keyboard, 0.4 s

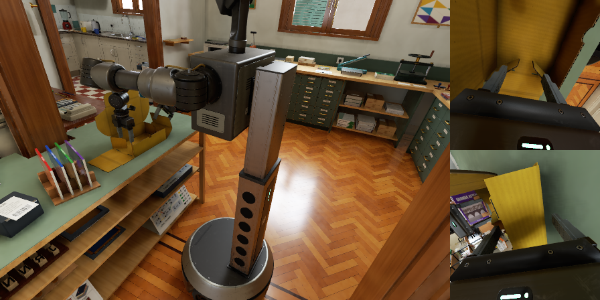R -356 598 1280, -34 69 -63, 33 72 61, 106. L -483 599 1066, -1 100 1, 86 2 -51, 72. Base. Camera 1479, 3 52 85, 100 -5 0

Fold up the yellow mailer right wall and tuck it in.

R> a8 f1 s15 L> d3 w5 z8
